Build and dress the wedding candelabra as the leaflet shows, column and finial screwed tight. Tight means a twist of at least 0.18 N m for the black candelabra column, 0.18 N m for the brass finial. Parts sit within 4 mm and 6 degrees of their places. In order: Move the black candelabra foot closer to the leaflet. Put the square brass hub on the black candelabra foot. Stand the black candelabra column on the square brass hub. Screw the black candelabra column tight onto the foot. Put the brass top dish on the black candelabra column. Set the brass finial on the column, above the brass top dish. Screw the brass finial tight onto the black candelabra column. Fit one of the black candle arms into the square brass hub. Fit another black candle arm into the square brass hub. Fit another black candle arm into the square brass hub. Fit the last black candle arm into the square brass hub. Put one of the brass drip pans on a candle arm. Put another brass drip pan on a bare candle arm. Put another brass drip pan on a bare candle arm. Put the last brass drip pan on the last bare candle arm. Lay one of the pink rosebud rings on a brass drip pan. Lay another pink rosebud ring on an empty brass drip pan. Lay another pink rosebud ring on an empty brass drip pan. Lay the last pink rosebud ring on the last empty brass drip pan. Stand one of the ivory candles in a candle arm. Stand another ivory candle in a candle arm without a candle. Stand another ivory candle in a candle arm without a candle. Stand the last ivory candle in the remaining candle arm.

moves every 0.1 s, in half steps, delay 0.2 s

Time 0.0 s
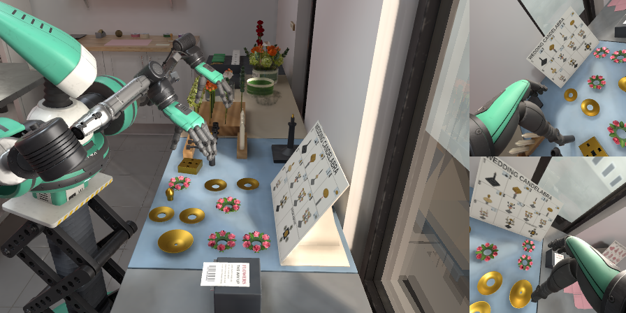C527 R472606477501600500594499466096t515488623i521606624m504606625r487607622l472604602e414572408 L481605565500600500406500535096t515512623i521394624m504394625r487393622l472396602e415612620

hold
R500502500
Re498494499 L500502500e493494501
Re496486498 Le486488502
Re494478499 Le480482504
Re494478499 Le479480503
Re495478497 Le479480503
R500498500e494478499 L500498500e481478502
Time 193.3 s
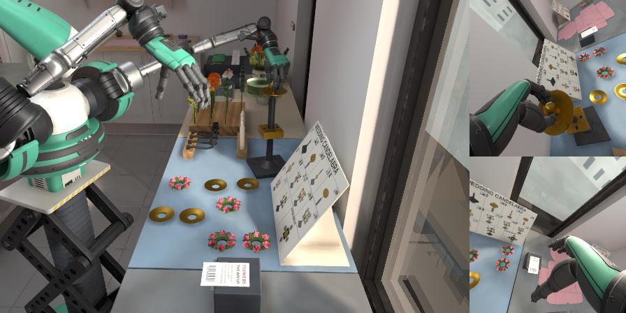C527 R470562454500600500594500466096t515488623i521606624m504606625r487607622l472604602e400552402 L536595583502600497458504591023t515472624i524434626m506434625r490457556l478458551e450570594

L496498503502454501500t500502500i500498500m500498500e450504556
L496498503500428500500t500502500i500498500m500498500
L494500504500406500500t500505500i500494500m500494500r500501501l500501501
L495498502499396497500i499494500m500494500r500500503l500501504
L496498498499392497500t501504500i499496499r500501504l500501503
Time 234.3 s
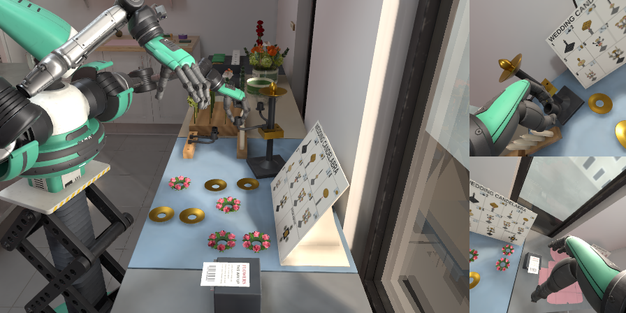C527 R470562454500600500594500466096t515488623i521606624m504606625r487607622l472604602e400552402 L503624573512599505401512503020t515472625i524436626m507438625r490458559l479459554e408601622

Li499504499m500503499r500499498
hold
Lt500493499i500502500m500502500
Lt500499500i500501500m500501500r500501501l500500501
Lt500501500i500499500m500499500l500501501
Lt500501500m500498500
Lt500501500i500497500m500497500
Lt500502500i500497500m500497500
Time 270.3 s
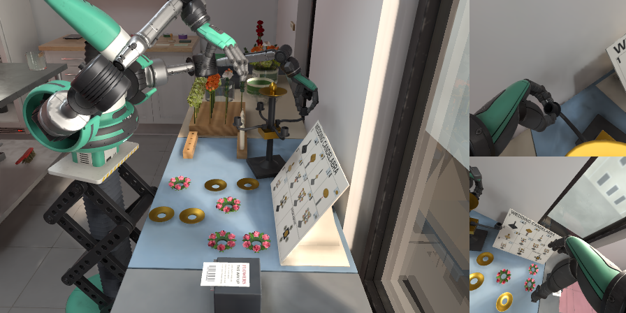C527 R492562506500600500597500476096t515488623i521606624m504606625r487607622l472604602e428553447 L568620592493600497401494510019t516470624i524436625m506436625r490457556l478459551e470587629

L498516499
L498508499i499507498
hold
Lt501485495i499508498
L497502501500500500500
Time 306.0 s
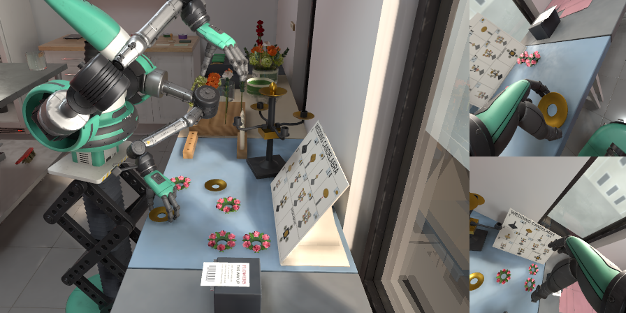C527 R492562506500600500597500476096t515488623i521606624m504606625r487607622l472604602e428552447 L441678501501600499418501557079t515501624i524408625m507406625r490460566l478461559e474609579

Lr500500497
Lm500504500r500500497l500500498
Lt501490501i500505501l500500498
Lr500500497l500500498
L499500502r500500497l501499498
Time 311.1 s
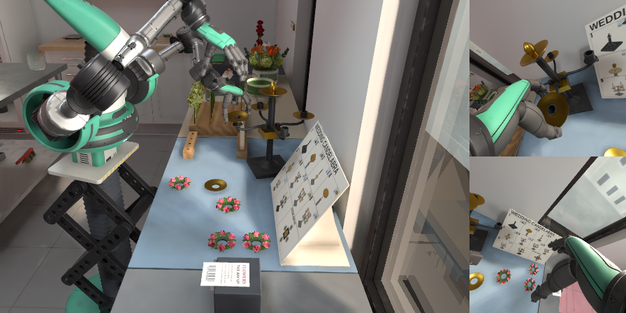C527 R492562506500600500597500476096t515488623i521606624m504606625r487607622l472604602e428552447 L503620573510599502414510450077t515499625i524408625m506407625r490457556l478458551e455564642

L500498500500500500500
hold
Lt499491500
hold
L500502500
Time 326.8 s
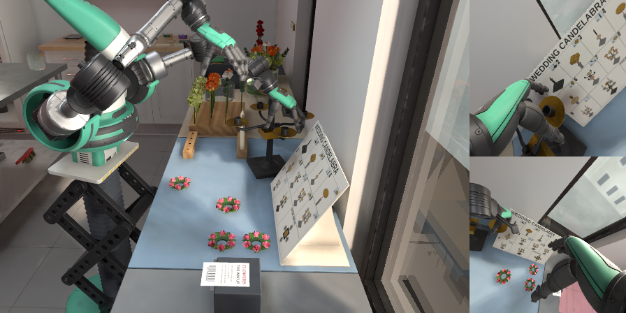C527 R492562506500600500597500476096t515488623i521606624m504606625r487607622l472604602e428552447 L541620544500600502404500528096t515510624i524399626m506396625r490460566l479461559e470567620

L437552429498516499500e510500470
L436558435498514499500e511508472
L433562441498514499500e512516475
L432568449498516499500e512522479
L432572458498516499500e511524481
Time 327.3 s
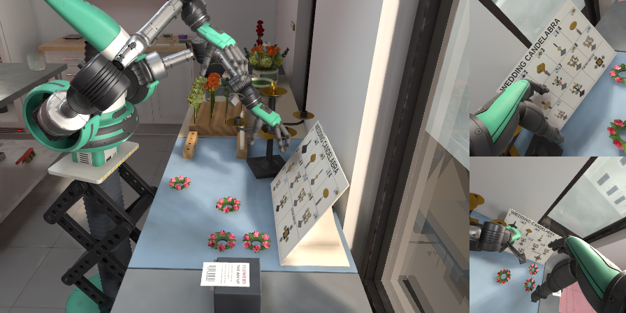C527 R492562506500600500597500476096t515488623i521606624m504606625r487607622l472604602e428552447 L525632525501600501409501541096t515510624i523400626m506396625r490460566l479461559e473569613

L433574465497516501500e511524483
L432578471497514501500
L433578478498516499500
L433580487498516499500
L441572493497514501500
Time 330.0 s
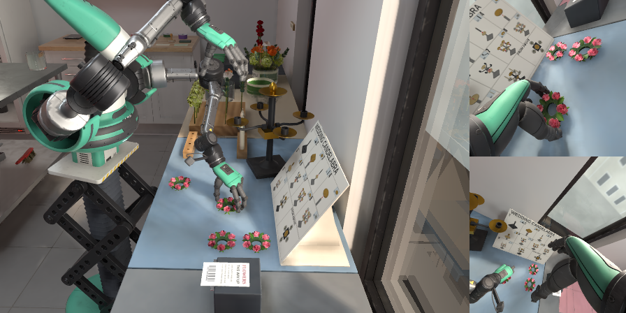C527 R492562506500600500597500476096t515488623i521606624m504606625r487607622l472604602e428552447 L496676514501600498421502562079t515500624i524405626m506406625r490460566l479461559e478590606

Li499501501m501496500r500500497
Lt500493500i500504500m500504500l501500497
Lr500500497
Li500503500m500504500r500500497l501499498
Li500505501m500501500l500499498
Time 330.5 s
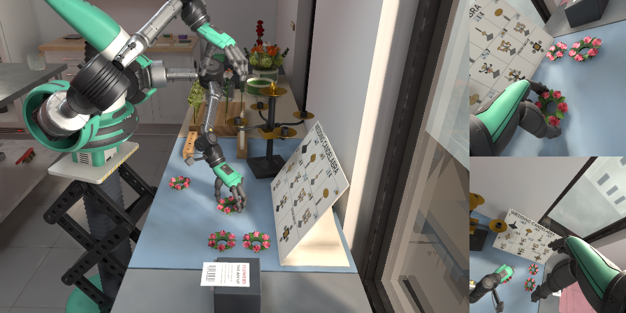C527 R492562506500600500597500476096t515488623i521606624m504606625r487607622l472604602e428552447 L496676514501600498421502562076t515496625i524401626m506408625r490460563l479461557e478590606

L499492502t500494501i499506501m500501500r500499498
L499478502l500499498e499482502
L503456508500494500500e497468510
L509432522500488500500e493458523
L515414534500482500500e488448539
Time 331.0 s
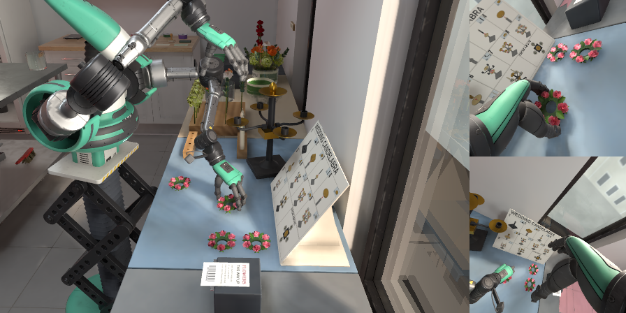C527 R492562506500600500597500476096t515488623i521606624m504606625r487607622l472604602e428552447 L496673514502600498421502561075t515496625i524402625m506411626r490459560l479459554e478589607

L518402540500480500500
L521396544502478501500
L523396545502478501500
L525394545502480501500e473448542
L527396545502480501500
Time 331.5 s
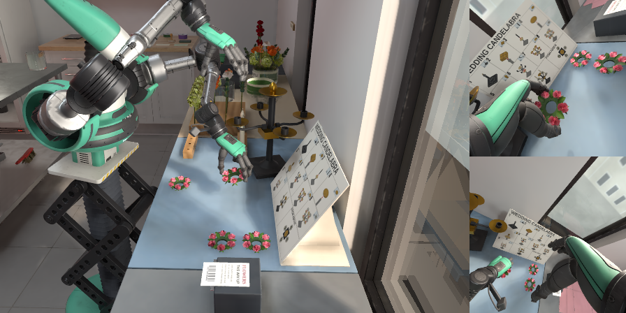C527 R492562506500600500597500476096t515488623i521606624m504606625r487607622l472604602e428552447 L501647525502600498411503545075t515496625i524402625m506411626r490459560l479459553e473574618

L531396546502480501500
L533398547502480501500
L536398549502480501500e473468527
L539402548502480501500e475466519
L544404551502480501500
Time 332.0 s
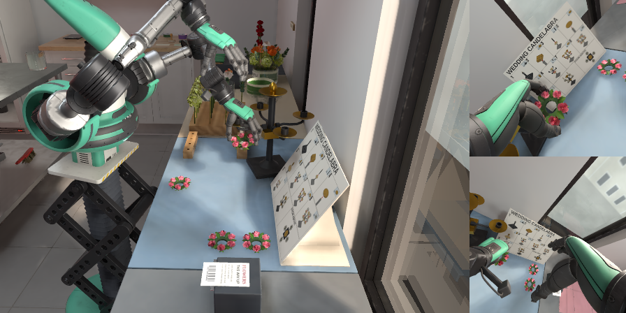C527 R492562506500600500597500476096t515488623i521606624m504606625r487607622l472604602e428552447 L508623535502600499405502530075t515496625i524402625m506411626r490459560l479459553e467566626

L549408551502482501500
L554414553500482500500
L559420556500482500500t501494500m501500500r499499499
L568428558500482500500e492484498
L574436558500484500500e496486494
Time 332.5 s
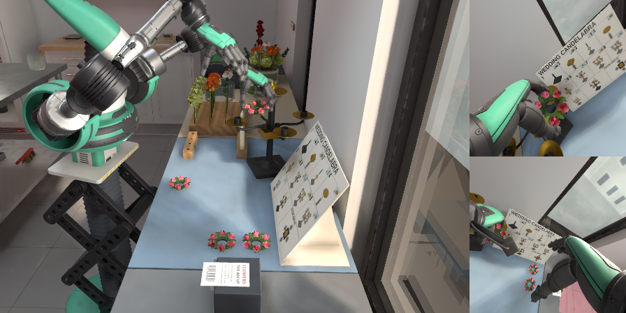C527 R492562506500600500597500476096t515488623i521606624m504606625r487607622l472604602e428552447 L522598550501600500401501512075t515496625i524402625m506411626r490459559l479459553e462560631

L579448561500484500500e501490489
L586460566500484500500e507496486
L588476570502484501500e511502483
L588490570500484500500e517506479
L587506572500484500500e516510481
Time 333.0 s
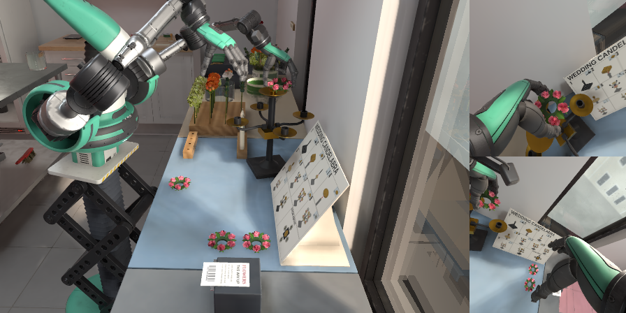C527 R492562506500600500597500476096t515488623i521606624m504606625r487607622l472604602e428552447 L541586565500600499400500499075t515496625i524402625m506411626r490458559l479459553e462558629

L584520574501486498500e517516484
L577536575501486498500e517522488
L568554575501486498500e516530495
L554568576501486498500e511530505
L537582574500488500500
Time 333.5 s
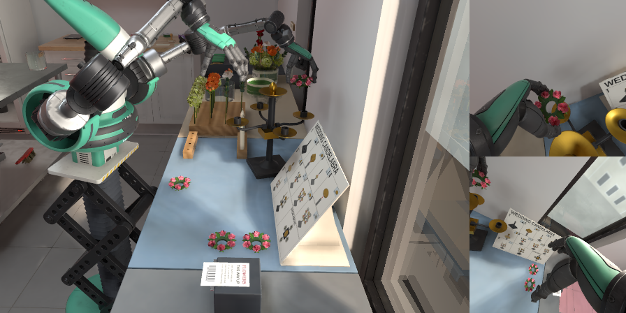C527 R492562506500600500597500476096t515488623i521606624m504606625r487607622l472604602e428552447 L562590585499600500401499485075t515496625i524402625m506411626r490458559l479459553e466561624

L522582564500488500500
L508578553500490500500
L501554534501494498500
L499524515
L499504502
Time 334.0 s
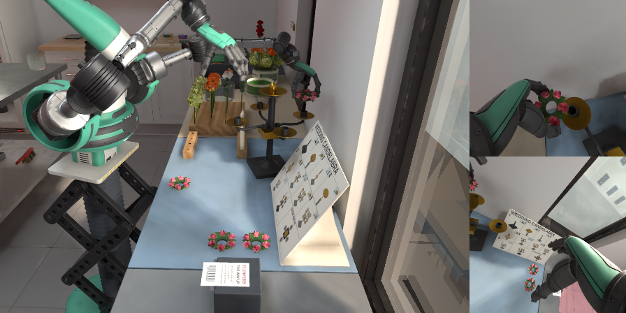C527 R492562506500600500597500476096t515488623i521606624m504606625r487607622l472604602e428552447 L569610601499600500403499475075t515496625i524402625m506411626r490458559l479459553e467569628

hold
hold
hold
hold
L496502500492498503500
L493504501485498504500
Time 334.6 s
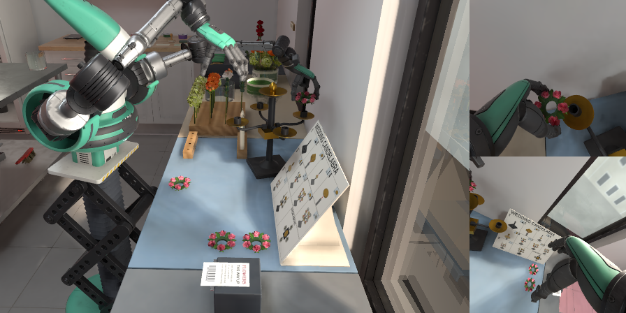C527 R492562506500600500597500476096t515488623i521606624m504606625r487607622l472604602e428552447 L569611602500600500403500475075t515496625i524402625m506411626r490458559l479459553e467571630

L492506503482500505500
L492506503484500505500
L495502502489500504500
L497500501495500502500
hold
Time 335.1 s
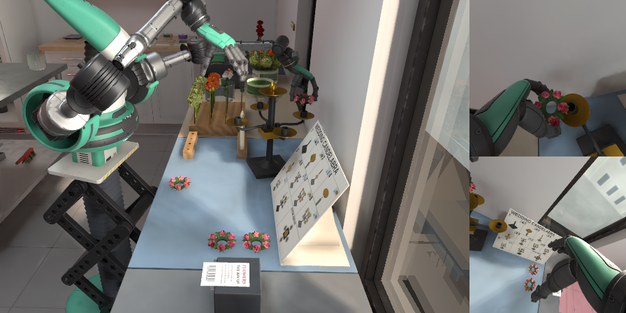C527 R492562506500600500597500476096t515488623i521606624m504606625r487607622l472604602e428552447 L567613602496599488403493475075t515496625i524402625m506411626r490458559l479459553e466573632

hold
hold
hold
L495502482504500495500
L492506462510500494500e500490496
L491510446513500491500e503488490
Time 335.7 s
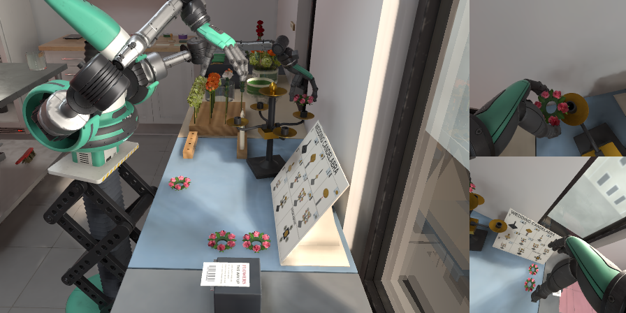C527 R492562506500600500597500476096t515488623i521606624m504606625r487607622l472604602e428552447 L567613602496599487403492475075t515496625i524402625m506411626r490458559l479459553e466573633

L491512442514500489500e507490486
L496518458511500492500e505498489
L501526485507500495500e506500492
L504522502e503506499
L503514504e503504499
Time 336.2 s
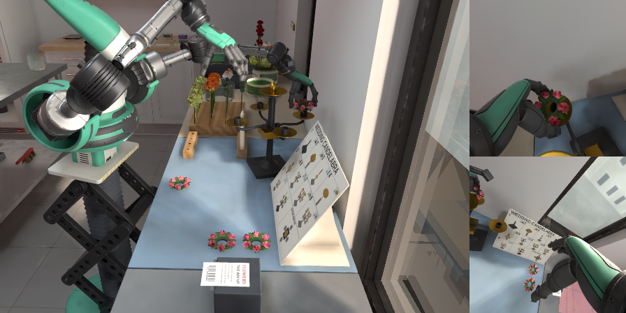C527 R492562506500600500597500476096t515488623i521606624m504606625r487607622l472604602e428552447 L565616591503600497403502475075t515496625i524402625m506411626r490458559l479459553e467571630

L503508504497500501500e502506501
L503506504496500505500
L502506505486500511500
L502506505480500514500
L502504505484500510500
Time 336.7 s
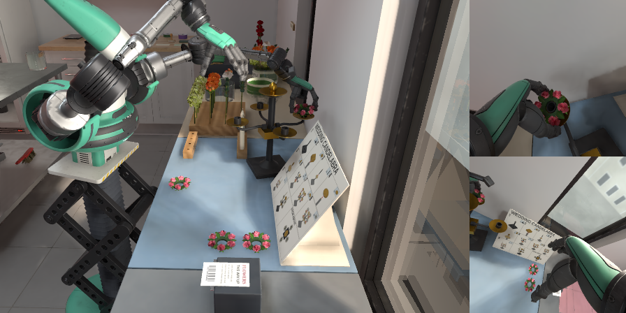C527 R492562506500600500597500476096t515488623i521606624m504606625r487607622l472604602e428552447 L566620592503600497403502475075t515496625i524402625m506411626r490458559l479459553e467572630

hold
L500500500
hold
hold
hold
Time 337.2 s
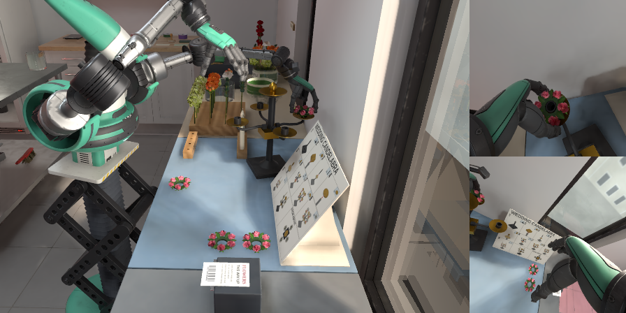C527 R492562506500600500597500476096t515488623i521606624m504606625r487607622l472604602e428552447 L567621592496599487403492475075t515496625i524402625m506411626r490458559l479459553e468574630

L500506500
L498512499
L496516498
L498514499
L498512499
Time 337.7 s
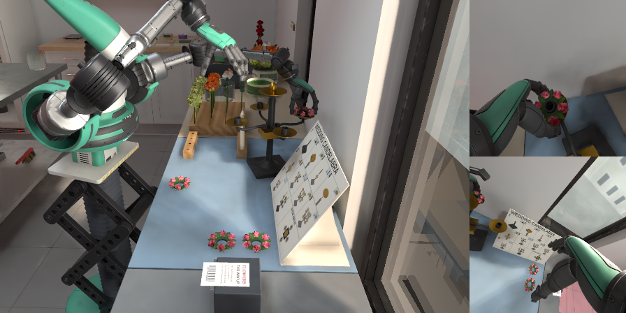C527 R492562506500600500597500476096t515488623i521606624m504606625r487607622l472604602e428552447 L566623592496599487403493475075t515496625i524402625m506411625r490458559l479459553e468575630

hold
hold
hold
Lt501496500i499502500m500499500
Lt500499500i500499500m500500501
Lt500501500m500499500
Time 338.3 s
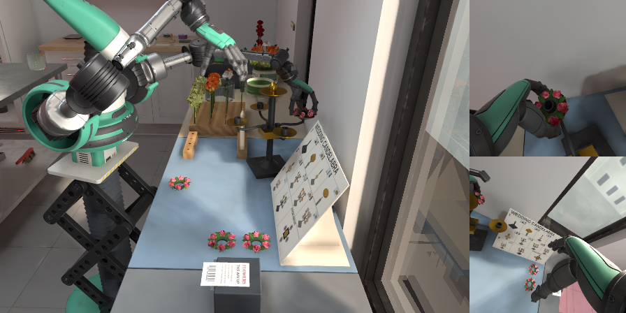C527 R491562506500600500597500476096t515488623i521606624m504606625r487607622l472604602e428552447 L566623591497599487403494475074t515496625i524402625m506412625r490458559l479459553e468575630

Lt500502500i500498500m500498500
Lt500504500i500498500m500496500
Lt500504500i500497500m500495501
Lt500510500i500497500m500483501r500500502l500500502
Lt500510499i499496499m500480500r500502503
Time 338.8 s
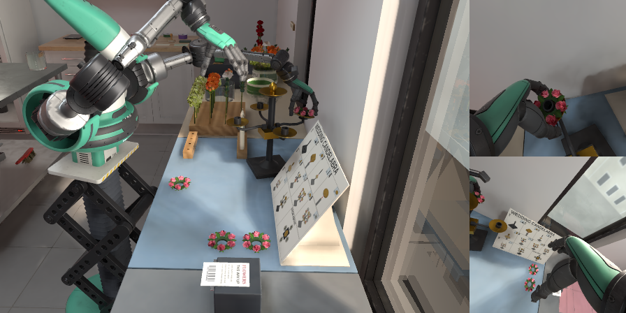C527 R492562506500600500597500476096t515488623i521606624m504606625r487607622l472604602e428552447 L566624591497599487403493475079t515499625i524398625m506412624r490458559l479459553e468575630

Li499497499m500478500r500502504l501503503
Lt500503499m500479499r500502503l501502503
Li500499500m500497500r500500502l500502503
Li500501501m500506501r500500502l500500502
Lm500508501r500500502l500500502
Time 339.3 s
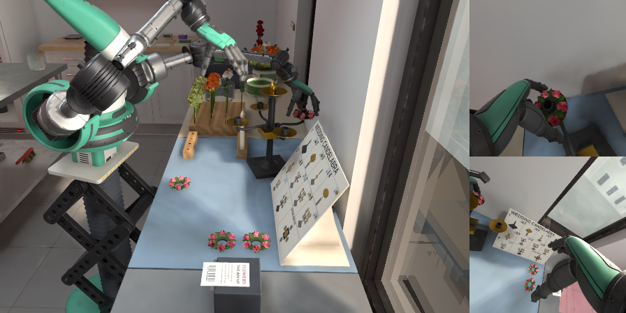C527 R492562506500600500597500476096t515488623i521606624m504606625r487607622l472604602e428552447 L566625592496599487404493475096t515509624i523393624m507387624r490461563l479461557e468575630

Li500502501r500500502
Li500502501m500502500
hold
hold
hold
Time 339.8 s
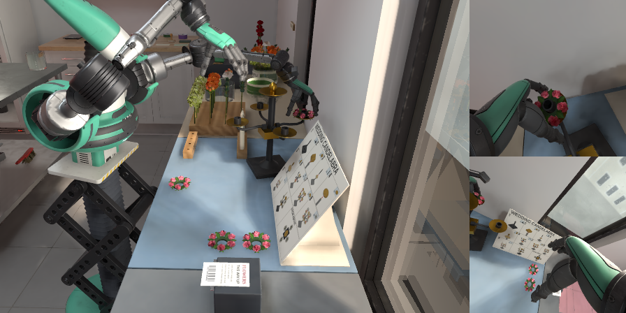C527 R492562506500600500597500476096t515488623i521606624m504606625r487607622l472604602e428552447 L566624592496599487404493475096t515510624i523397625m506396625r490460566l479461559e468575630

L498482499
L500464496i501499500
L509452473
L512450444502502501500
L497454416503502499500e516470450
